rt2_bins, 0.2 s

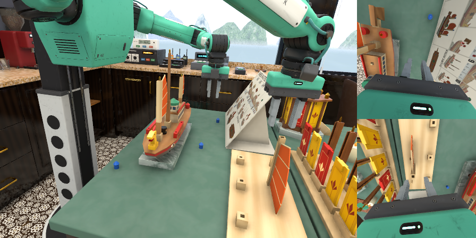R 729 -207 1015, -2 6 -100, -99 -15 1, 41. L 523 140 980, 1 0 -100, 100 3 1, 26. Base. Camera 586 -742 1200, -22 91 -36, 97 25 4

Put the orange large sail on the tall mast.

0 133 131 122 128 129 106 161 129 130 114 129 128 128 196 128 128 128
